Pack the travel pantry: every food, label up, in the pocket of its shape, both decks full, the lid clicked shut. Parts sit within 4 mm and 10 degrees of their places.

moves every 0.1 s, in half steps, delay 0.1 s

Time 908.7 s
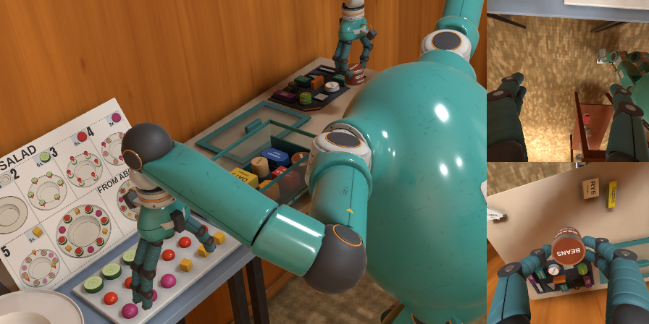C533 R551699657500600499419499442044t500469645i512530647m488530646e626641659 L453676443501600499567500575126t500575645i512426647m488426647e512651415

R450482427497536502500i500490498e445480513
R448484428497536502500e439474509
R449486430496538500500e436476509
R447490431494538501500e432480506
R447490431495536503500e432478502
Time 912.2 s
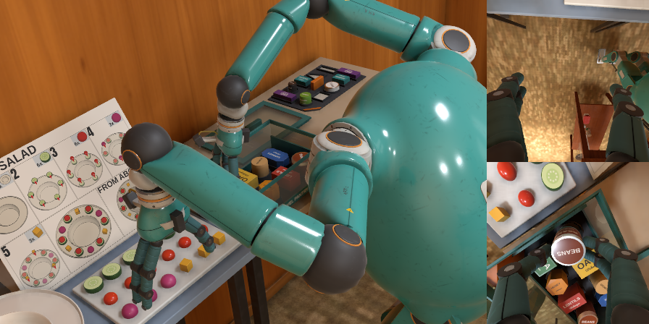C533 R464717564481598504470490595044t500469645i512530647m488530646e524630610 L453676443501600499567500575126t500575645i512426647m488426647e512651415

R494506506502500496500
R494508506
R497508502
R498510501
R498512501
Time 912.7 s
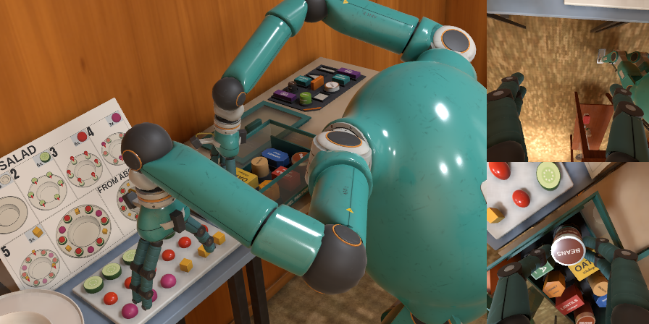C533 R463718565483598506469489595044t500469645i512530647m488530646e523632610 L453676443501600499567500575126t500575645i512426647m488426647e512651415

R498512501502502499500
R500510500
R499510498500500500500
R500510500
R500510500t500509498i500493499m500494499
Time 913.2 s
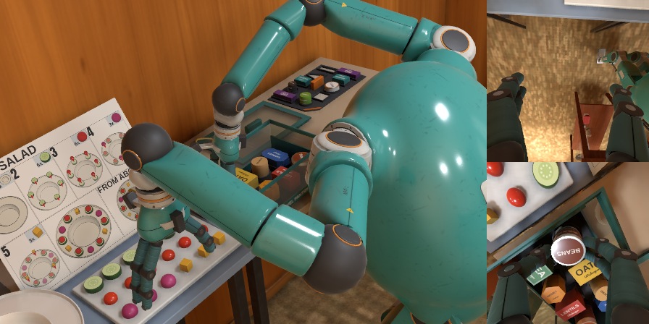C533 R463722566483598507470488595044t500469645i512530647m488530646e522634609 L453676443501600499567500575126t500575645i512426647m488426647e513651415

Rt500503500i500498500m500498500
R502502499t500499500i500501500m500501500
Rt500498500i500502500m500502500
R500500500t500497500i500503500m500503500
Rt500497500i500503500m500503500
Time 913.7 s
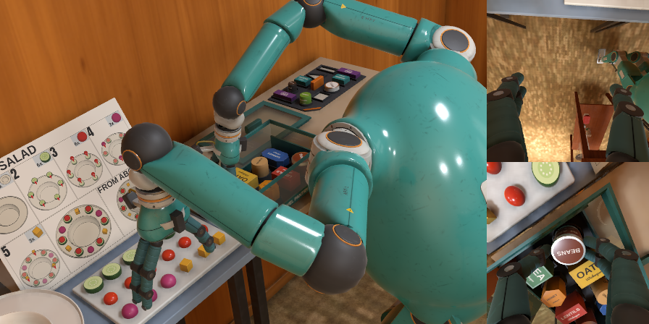C533 R463723565483598506470489595048t500467646i512531647m488532647e522635609 L453676443501600499567500575126t500575645i512426647m488426647e513651415

Ri500503500
hold
hold
hold
R500480500
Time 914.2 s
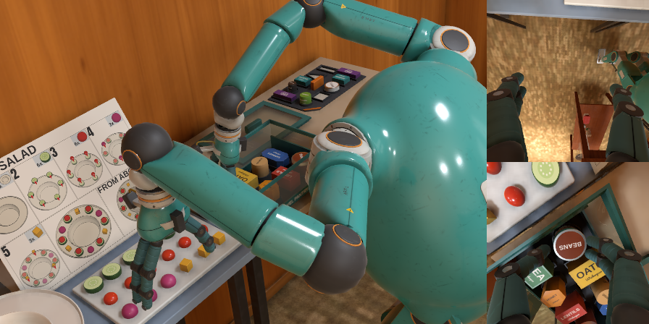C533 R463723565483598507470489595054t500464646i512536647m488535647e522635609 L453676443501600499567500575126t500575645i512426647m488426647e513651415

R501458502t500497500i500503499m500504500
R509432508500502500500e521458509 Le501500502
R521418518499506498500t500497500i500503500e532446516
R543424535499512498500
R562440552499518498500
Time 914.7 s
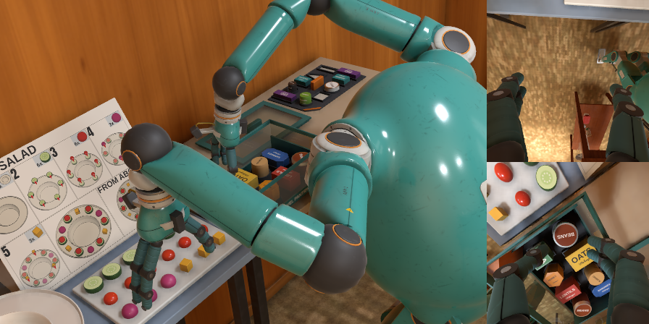C533 R465710567483598507472489595059t500462646i512538646m488538647e526627611 L453676443501600499567500575126t500575645i512426647m488426647e513651415

R575460563498522497500
R579474566500524496500e564460556
R580486568500524496500e568462551
R582492568500524496500
R583496570497524495500
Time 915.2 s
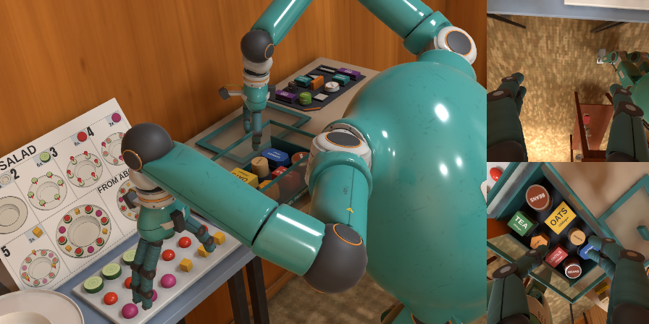C533 R485699584487599509491490599060t500461646i512539647m488538647e544614627 L453676443501600500567499575126t500575645i512426647m488426647e513651415

R581500569497524495500
R581504569500524496500e578490548
R582504568500524496500e582492543
R582506568498524497500e586502546
R581508569498524497500e590508546
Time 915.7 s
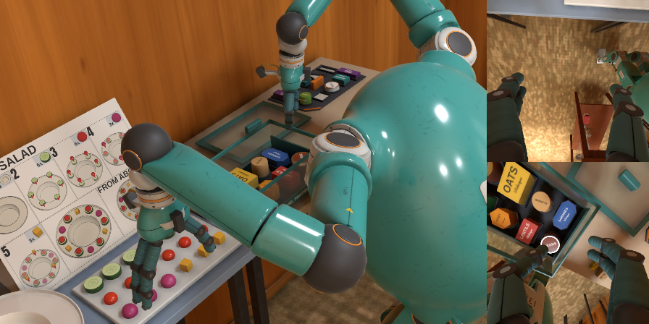C533 R508699604492599509514492599060t500461646i512539647m488538647e565611642 L453676443501600500567499575126t500575645i512426647m488426647e513651415

R582514568498524497500e593516542
R582514568498524497500e598524539
R582514568498524497500e602530534
R582516568498524497500e607546534
R582516568499524498500e611562529
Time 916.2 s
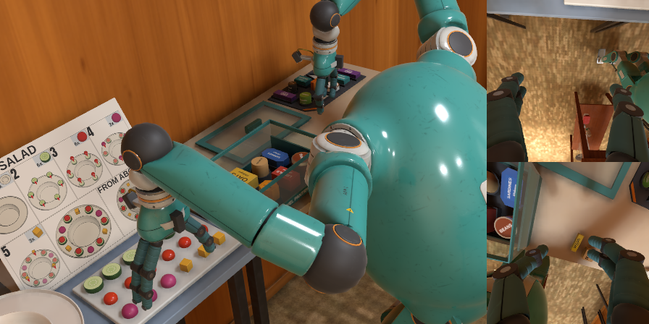C533 R530702623496600508536495593060t500461646i512539647m488538647e593616653 L453676443501600500567499575126t500575645i512426647m488426647e513651415

R583518570499524498500
R582520568498524497500
R581520567498524497500
R582522568498524497500
R581522569499522498500
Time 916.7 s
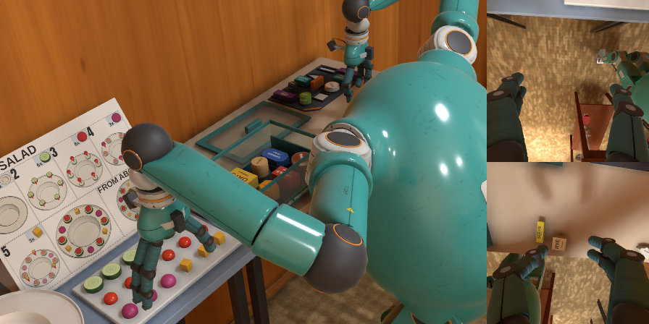C533 R553708642498600505556497582060t500461646i512539647m488538647e625635657 L453676443501600500567499575126t500575645i512426647m488426647e513651415

R582524568499524498500
R582524568498524497500
R582526568498522497500
R581526567499522498500e558548456
R580528565499524498500
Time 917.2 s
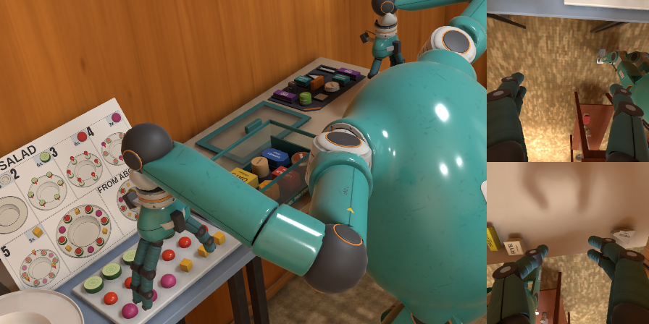C533 R575714661500600502573498568060t500461646i512539647m488538647e649651647 L453676443501600500567500575126t500575645i512426647m488426647e513651415

R580532565499524498500
R577534562499522498500
R569536557499520498500
R551534542499514498500
R534528527500510500500
